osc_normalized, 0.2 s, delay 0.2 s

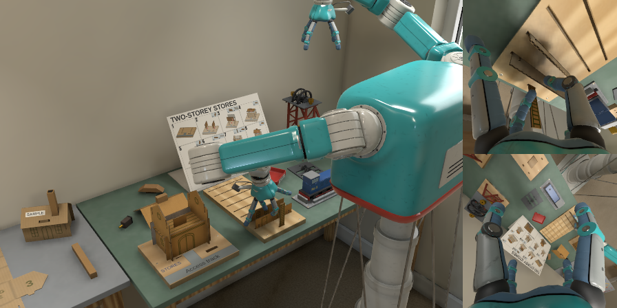R 446 -149 539, 0 0 -100, 0 100 0, 126, tips 0 -73 123, 72 0 123, 0 72 123, -72 0 123. L 350 183 69, -3 -24 -97, 99 -10 -1, 22, tips 0 17 123, 94 0 111, 0 -17 123, -93 0 112. Base. Camera -500 1062 931, 67 -57 -47, -66 -75 -2

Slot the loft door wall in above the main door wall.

[0.000, 0.000, 0.000, 0.000, 0.000, 0.000, -1.00, 0.000, 0.000, 0.000, 0.000, 0.000, 0.000, 0.000, 0.000, 0.000, 0.000, 0.000, 0.000, -0.003, 0.003, -0.054, 0.004, -0.005, 0.007, 0.85, 0.000, -0.013, 0.000, 0.000, 0.000, 0.000, 0.000, 0.010, 0.001, 0.000, 0.000, 0.000, 0.000, 0.000, 0.000]
